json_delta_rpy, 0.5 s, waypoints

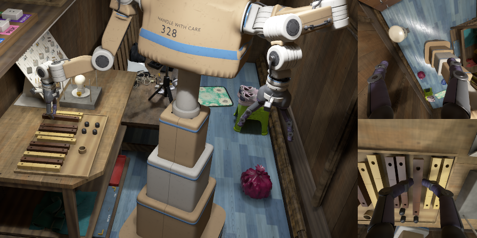R 196 -588 59, 0 0 -100, -93 -37 0, 13, tips 0 -15 145, 0 15 146. L 400 393 467, 0 0 -100, 0 -100 0, 126, tips 0 75 146, 0 -74 147. Base. Camera 1339 476 1113, -77 -29 -57, -40 91 7

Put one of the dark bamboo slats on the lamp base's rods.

{"right": {"position": {"x": -65.9, "y": -10.0, "z": 68.0}, "rotation": {"roll": 0.8, "pitch": 0.5, "yaw": 29.8}, "grip": 0.00, "thumb": {"thumb_x": 0.0, "thumb_y": 23.4, "thumb_z": -11.9}, "index": {"index_x": 0.0, "index_y": -33.9, "index_z": -18.9}}, "left": {"position": {"x": -0.5, "y": 0.1, "z": 0.1}}, "base": {"forward": -0.1, "left": 0.0, "turn_left": 0.0}}
